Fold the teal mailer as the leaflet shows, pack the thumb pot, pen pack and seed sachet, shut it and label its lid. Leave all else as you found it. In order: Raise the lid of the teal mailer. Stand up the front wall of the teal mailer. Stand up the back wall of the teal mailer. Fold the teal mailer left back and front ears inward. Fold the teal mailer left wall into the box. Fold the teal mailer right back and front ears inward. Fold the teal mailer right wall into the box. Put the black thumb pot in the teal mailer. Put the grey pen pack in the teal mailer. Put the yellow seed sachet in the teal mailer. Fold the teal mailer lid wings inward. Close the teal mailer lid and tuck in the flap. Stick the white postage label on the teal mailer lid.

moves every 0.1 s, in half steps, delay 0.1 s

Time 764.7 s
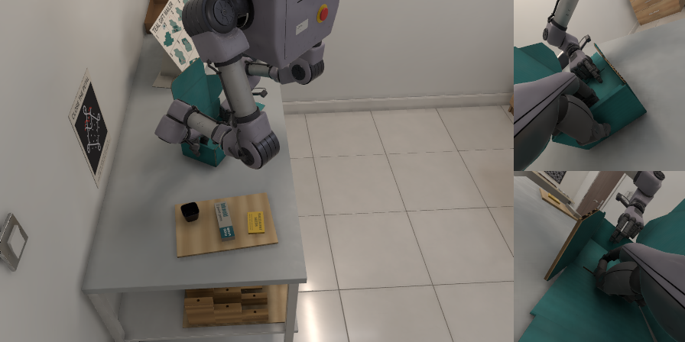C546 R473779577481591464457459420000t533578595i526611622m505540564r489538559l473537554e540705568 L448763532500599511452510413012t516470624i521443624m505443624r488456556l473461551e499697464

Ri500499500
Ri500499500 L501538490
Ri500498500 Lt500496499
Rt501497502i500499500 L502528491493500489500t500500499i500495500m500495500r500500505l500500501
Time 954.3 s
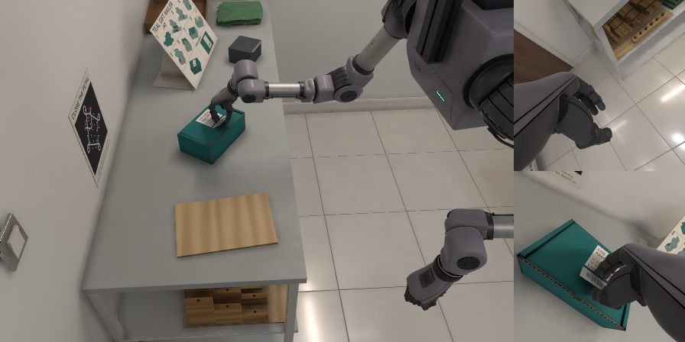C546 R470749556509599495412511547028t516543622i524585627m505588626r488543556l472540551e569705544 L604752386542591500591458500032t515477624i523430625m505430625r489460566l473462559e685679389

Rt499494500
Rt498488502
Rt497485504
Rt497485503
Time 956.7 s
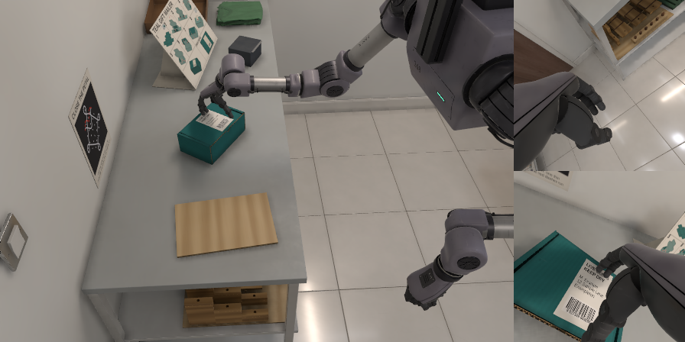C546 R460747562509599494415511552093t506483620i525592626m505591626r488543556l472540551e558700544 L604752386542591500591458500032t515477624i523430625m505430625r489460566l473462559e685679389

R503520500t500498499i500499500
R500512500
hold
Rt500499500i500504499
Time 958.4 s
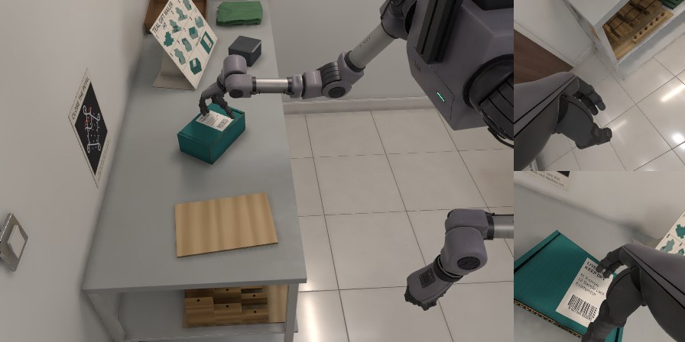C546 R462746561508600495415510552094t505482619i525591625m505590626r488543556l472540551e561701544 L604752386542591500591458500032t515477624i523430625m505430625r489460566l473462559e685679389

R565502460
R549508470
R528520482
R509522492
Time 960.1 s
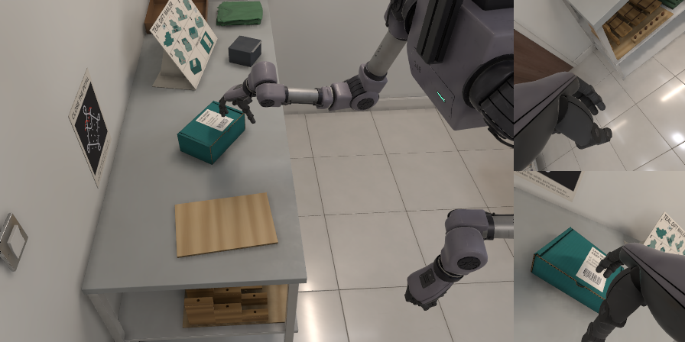C546 R480740550496600503415495552093t505482619i524590625m505590625r488543556l472540551e583710539 L605752386542591500591458500032t515477624i523430625m505430625r489460566l473462559e685679389

R523470485516500524500
R516482490510500516500
hold
hold
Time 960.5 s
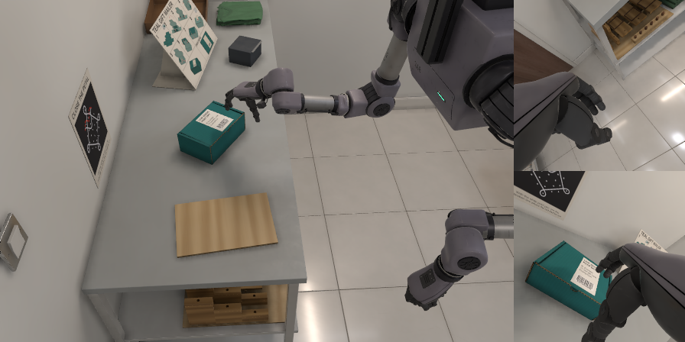C546 R484734547479597512417476551093t505482619i524590625m505590625r488543556l472540551e593713534 L605752386542591500591458500032t515477624i523430625m505430625r489460566l473462559e685679389

hold
hold
hold
hold
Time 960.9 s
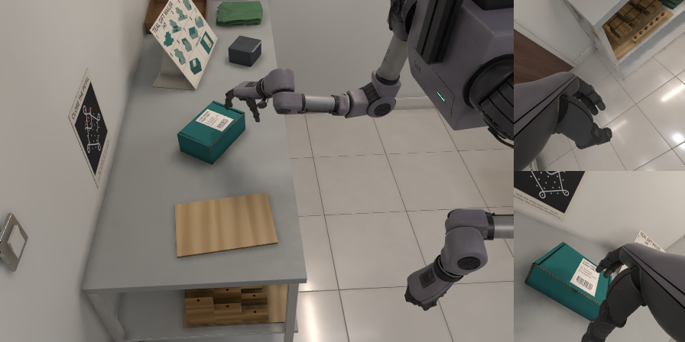C546 R484733547479597512417476551093t505482619i524590625m505590625r488543556l472540551e593713534 L604752386542591500591458500032t515477624i523430625m505430625r489460566l473462559e685679389

hold
hold
hold
hold
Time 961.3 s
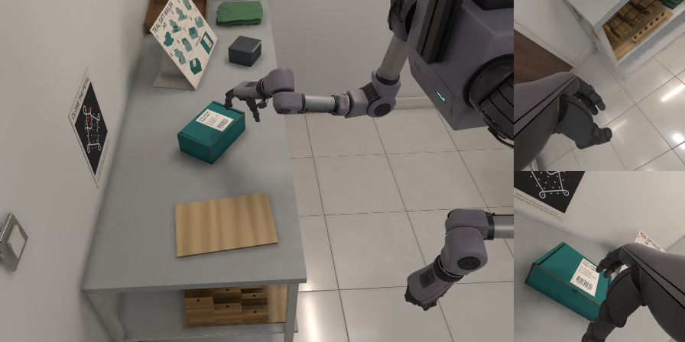C546 R484733548479597512417476551093t505482619i524590625m505590625r488543556l472540551e593713534 L604752386542591500591458500032t515477624i523430625m505430625r489460566l473462559e685679389

hold
hold
hold
hold
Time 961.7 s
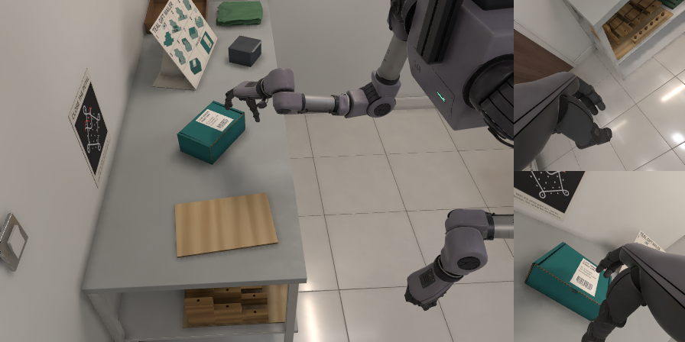C546 R484733548479597512417476551093t505482619i524590625m505590625r488543556l472540551e593713534 L604752386542591500591458500032t515477624i523430625m505430625r489460566l473462559e685679389

done
